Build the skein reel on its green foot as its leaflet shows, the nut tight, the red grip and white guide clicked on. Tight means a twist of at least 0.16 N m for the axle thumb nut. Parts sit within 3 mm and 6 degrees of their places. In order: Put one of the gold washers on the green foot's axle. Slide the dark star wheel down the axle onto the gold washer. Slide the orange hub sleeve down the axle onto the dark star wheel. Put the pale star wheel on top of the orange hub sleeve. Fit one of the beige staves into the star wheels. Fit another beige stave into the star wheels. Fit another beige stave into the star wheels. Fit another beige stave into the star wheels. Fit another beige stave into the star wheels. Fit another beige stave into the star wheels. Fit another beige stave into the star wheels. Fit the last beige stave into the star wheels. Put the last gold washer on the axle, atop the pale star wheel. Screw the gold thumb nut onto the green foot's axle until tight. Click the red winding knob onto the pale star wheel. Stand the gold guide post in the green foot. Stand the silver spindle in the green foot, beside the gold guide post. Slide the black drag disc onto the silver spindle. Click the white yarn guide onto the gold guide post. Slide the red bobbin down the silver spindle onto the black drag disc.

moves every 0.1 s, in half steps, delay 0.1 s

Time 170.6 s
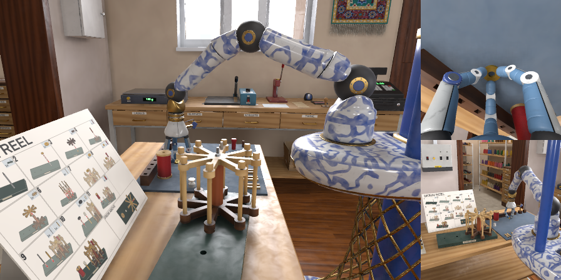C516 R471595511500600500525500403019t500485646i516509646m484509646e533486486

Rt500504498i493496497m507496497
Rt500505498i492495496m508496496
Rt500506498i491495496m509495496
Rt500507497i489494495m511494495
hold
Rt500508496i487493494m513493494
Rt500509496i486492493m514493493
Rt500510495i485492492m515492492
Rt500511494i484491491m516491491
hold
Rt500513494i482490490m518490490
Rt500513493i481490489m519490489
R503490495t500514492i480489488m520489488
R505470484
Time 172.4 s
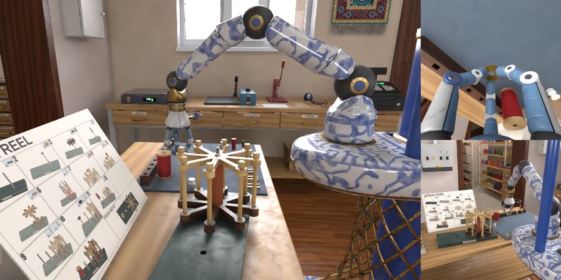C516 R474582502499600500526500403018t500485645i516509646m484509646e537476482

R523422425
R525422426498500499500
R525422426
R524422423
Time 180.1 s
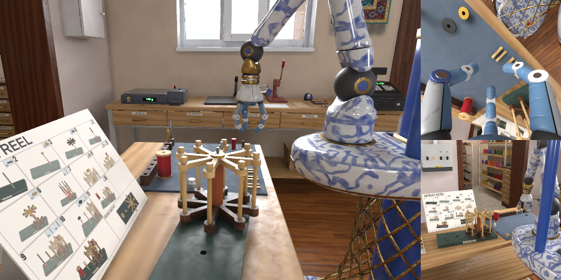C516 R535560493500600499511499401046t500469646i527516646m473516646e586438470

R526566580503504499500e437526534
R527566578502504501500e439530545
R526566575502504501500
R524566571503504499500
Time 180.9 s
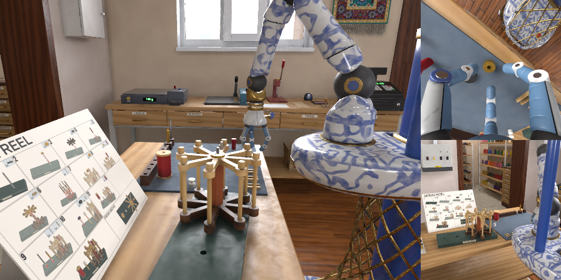C516 R546587521500600500505500400046t500469646i527516646m473516646e566451492

hold
hold
R500500500
R498504499
R498510499
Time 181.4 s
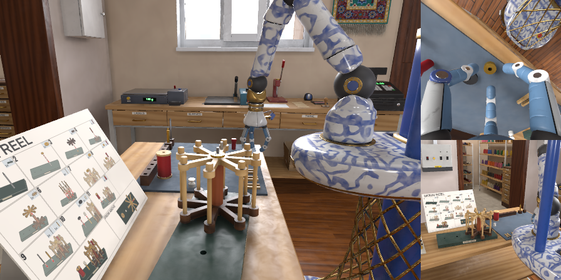C516 R546588522500600500505500400046t500469646i527516646m473516646e566452493

R497512501
R497510501e502506515
R498510499e502506515
R500510500e498506511
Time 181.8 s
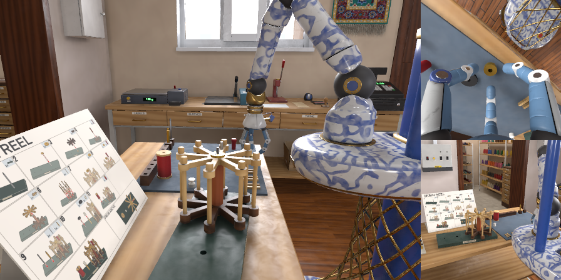C516 R545590522500600500505500400046t500469646i527516646m473516646e565453495

R500512500e495506508
R499512502e495506508
R499510502e495506508
R500510500e494506506
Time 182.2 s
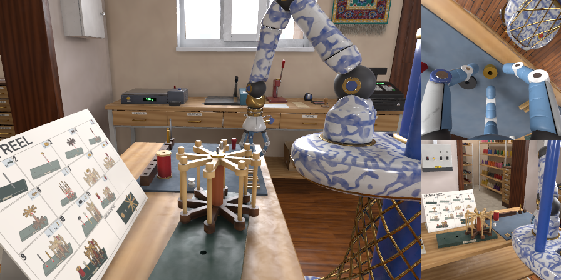C516 R545592521500600500505500400046t500469646i527516646m473516646e564455497

R501512498e494506506
R500512500e495508508
R500510500
R500510500
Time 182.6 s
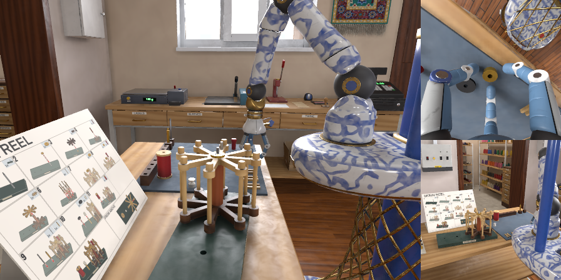C516 R545595521500600500505500400046t500469646i527516646m473516646e563456499

R500512500
R500498500
Rt500503500i495497499m504497500
Rt500507498i491495497m509495497
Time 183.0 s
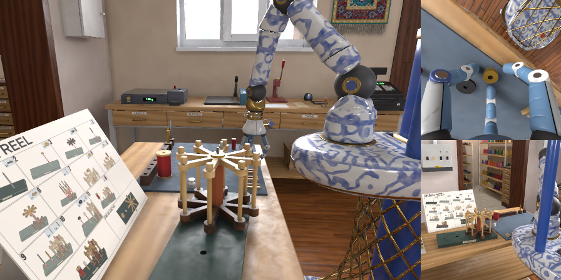C516 R545596522500600500505500400046t500469646i527516646m473516646e563457499

Rt500508498i490494497m510494497
Rt500506498i492495497
hold
R502500501t500499502i502501503m498501503
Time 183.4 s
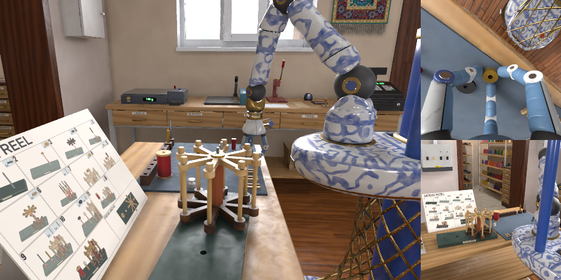C516 R545595521500600500505500400027t500476644i518510643m482510643e563457499

Rt500499503i505503504m498501504
Rt500500502i506503503m499500503
Rt500503501m503498501
Rt500505500m504497500
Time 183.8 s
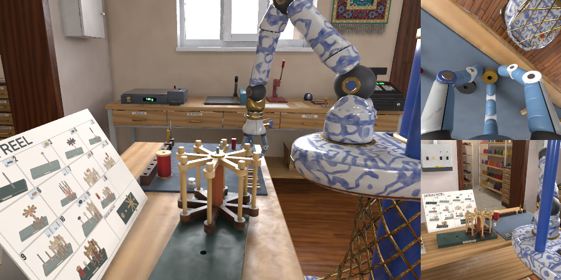C516 R545595522500600500505500400030t500476646i520511646m481511646e563457499

Rt500505500m505497500
Rt500501500m505497500
Rt500499500m505497500
Rm505497500
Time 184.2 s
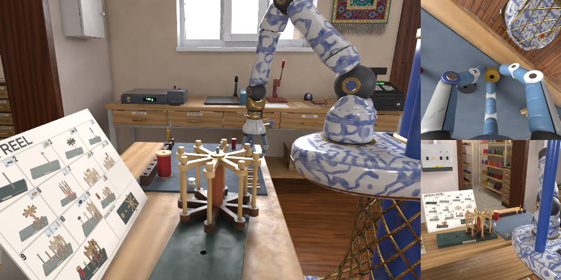C516 R545595522500600500505500400025t500481647i522513647m485509647e563456499

Rm505497500
Rm505497500
Rm505497500
Rt500503499i496498499m504498498
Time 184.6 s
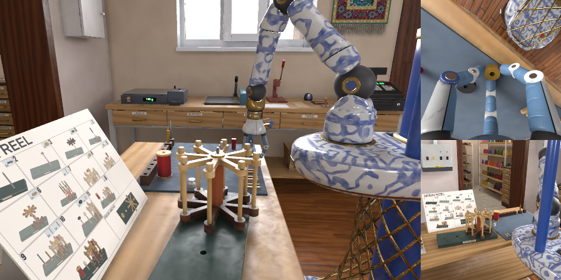C516 R545595522500600500505500400023t500479647i523513647m490506647e563456499

Rt500508497i490495496m509495494
Rt500513495i484491493m514492490
Rt500513494i483491492m515491489
Rm514492490
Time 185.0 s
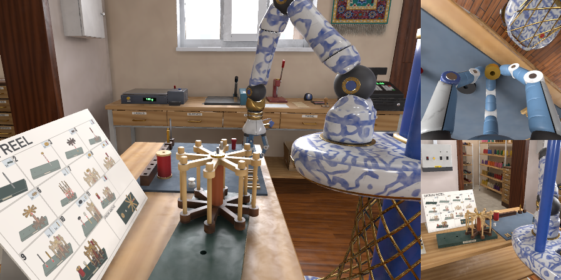C516 R545595522500600500505500400018t500481646i522512646m493504646e563457499

Ri484490492m513493491
Rt500505498i489491495m507500497
Rm506503499
Ri489490494
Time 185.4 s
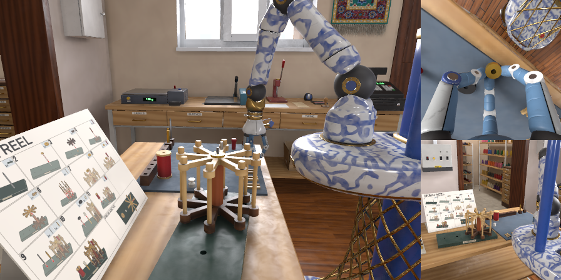C516 R545595522500600500505500400014t500484645i521514646m495500643e563457499

R499488494m508503497
R496468483500496500500
R489448465500490500500i488489494
R483432444500484500500t500506497i487489493
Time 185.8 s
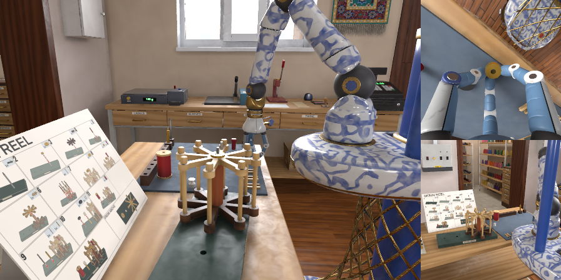C516 R545592520500600500506500400015t500484645i522513646m495501644e564454497

R477426431500480500500t500507497i486488493m509503497
R475426423500476500500t500508496i484488491m511502495
R474428420498476499500t500509496i483487491m512502495
R475428419498476499500i484488492
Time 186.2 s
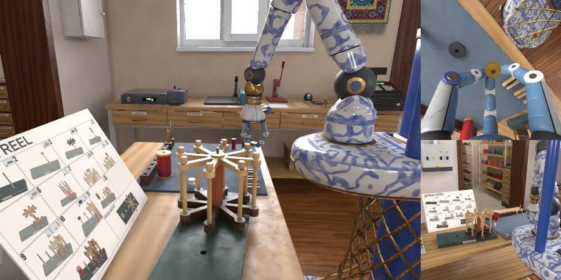C516 R540577506499600501521501402015t500484645i522513646m495502644e573444481

R474430418498476499500t500508496
R474430418498476499500i484487491m511502495
R472432417498476499500
R473436415498474499500
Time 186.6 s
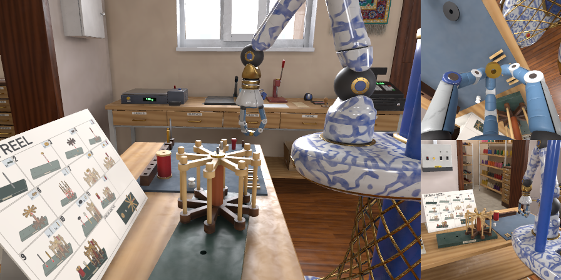C516 R535564491500600501536501407014t500485645i522513646m496502644e586438471

R470442408498472499500
R469450406498472499500i482488491m510503496
R469460403498470499500
R467470397498470499500
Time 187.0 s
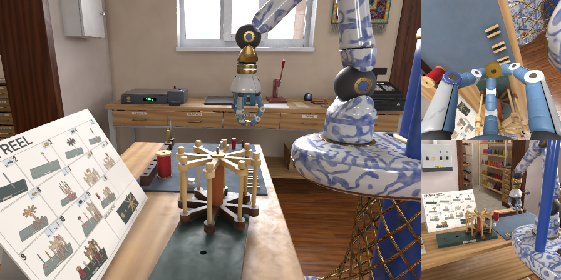C516 R529549470500600501555501417014t500485644i523512646m496503644e593437467

R467480394498470499500
R466488396498470499500
R466494396500468500500
R467498394499468502500
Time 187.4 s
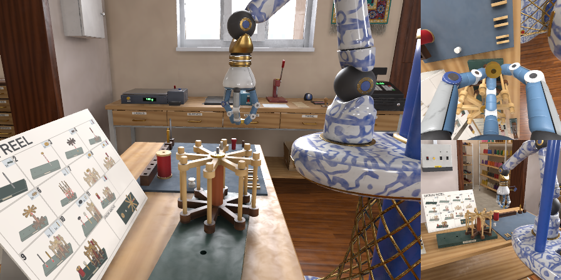C516 R521544448500600502573501431014t500485644i523513646m496503644e588438463

R467500394497470501500t501506497i481488490m509502496
R467500394497470501500e453522462
R468502396499468502500
R470502397499468502500
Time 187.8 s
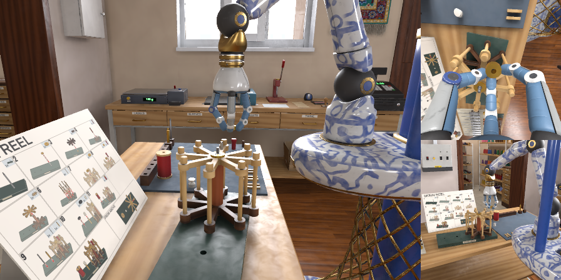C516 R514544426500600502587501450014t500485644i523513646m496503644e577442456

R472504412498474499500
R477508434498480499500
R487508461499488502500
R496504483
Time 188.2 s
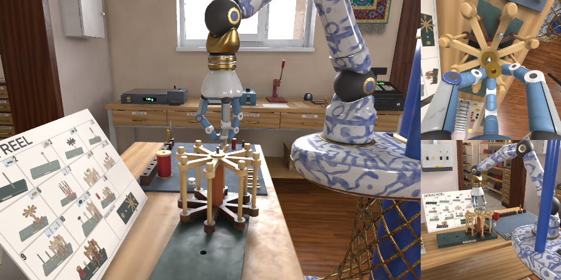C516 R508545407501600502595500468014t500485644i523513646m496503644e568448448

Rt501506497i481487489m508502497
R499500502
hold
hold
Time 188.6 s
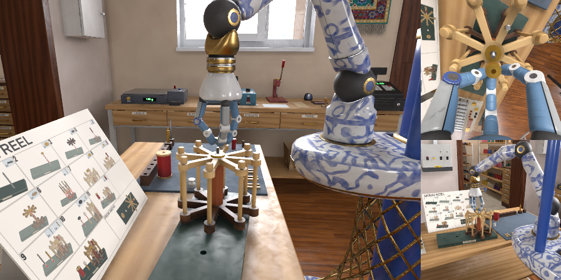C516 R507546405500600502595501470014t500485645i522513646m496503644e567449447

Rt501508496i481488489m507499496
R500500504t501510496i483488491m505496497
R497502508
R498504511t501511495i485487491m505496497
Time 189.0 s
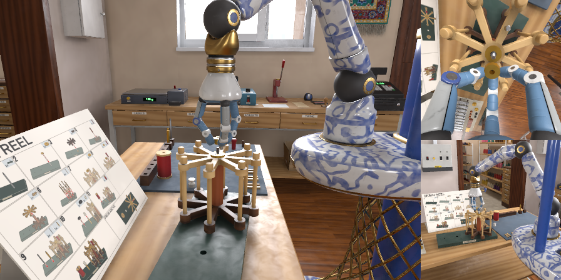C516 R507546405500600501595501470015t500482646i518512644m497506645e567449447

R498504511499500497500
R499504509
R499504509t501513494i486487491m505497497
R499504509
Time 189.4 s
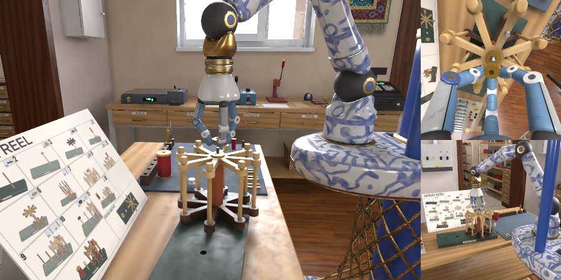C516 R507547407501600501595500470014t500481646i517512644m496505645e566449448

R497506508t501513494i487486492
R498508503
R499508502
R500510500
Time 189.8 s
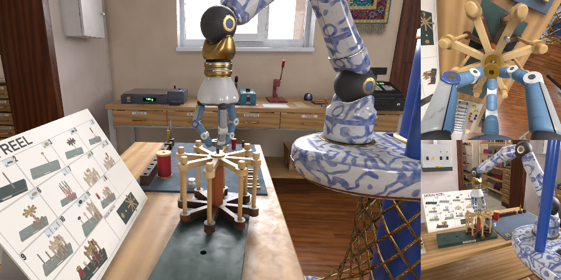C516 R506548408501600501595500470014t500481646i517512644m496505645e566449449

R500510500t501513493i488486492m504496497
R500500500
hold
R500500500
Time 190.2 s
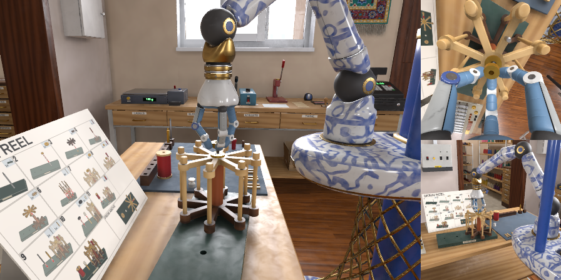C516 R506549408501600501595500470014t500481646i517512644m496504645e565449448

Rt501513494i489486493m503496498
hold
hold
hold
R501502503
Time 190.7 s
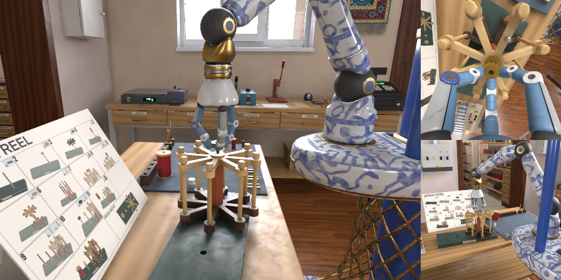C516 R506549408501600501595500470014t500481646i517512644m495504645e565449448

Rt501513494i490485493
R499502502
R498502499
hold
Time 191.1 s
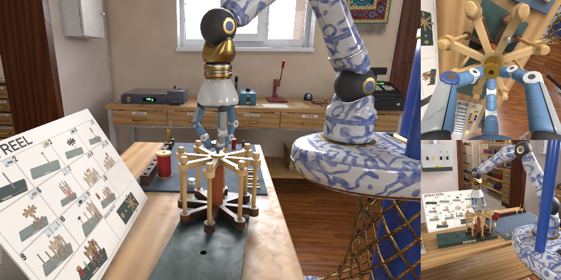C516 R506549408501600501595500470014t500481646i518511644m495504645e565449449

R499502497t501514493m503495497
hold
R501502498
R503502499
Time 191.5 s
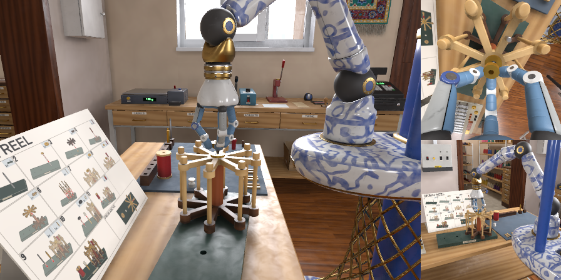C516 R506549408501600501595500470014t500481646i518511644m496503645e565449448

R504502500
R503502502
R501502503t501515493i490487494m502496498
R498502503
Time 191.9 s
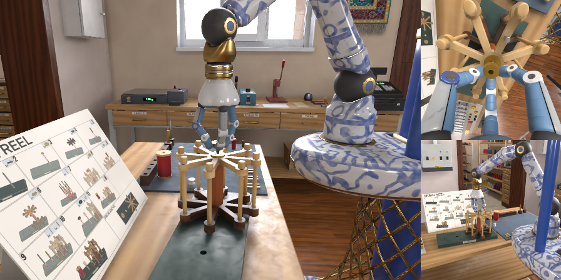C516 R507549408501600501595500470014t500481646i518511644m496503644e566449448

hold
hold
R500502500
hold
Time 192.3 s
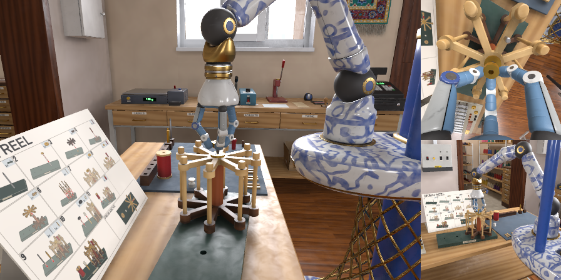C516 R506549408501600501595500470014t500481646i518511644m495503644e565449449

hold
R500502500
R500506500
R500510500501500498500
R500512500i491486494
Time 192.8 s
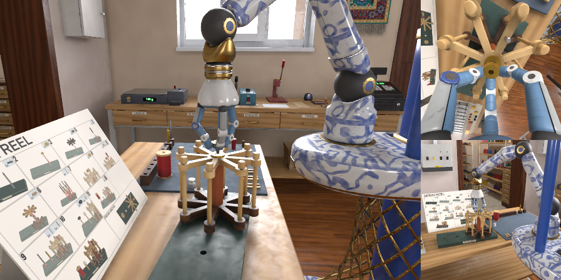C516 R506549408501600501595500470014t500481646i518511644m495502644e565449448

R500498500500500500500
R500498500
hold
hold
